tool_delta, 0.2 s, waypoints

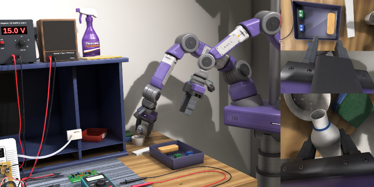R -4 447 1615, -22 91 36, -85 -36 39, 56. L 179 297 1357, -42 91 -6, -31 -8 95, 42. Camera 494, -1 16 99, 100 4 0

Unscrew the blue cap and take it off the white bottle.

R498501500500497499492
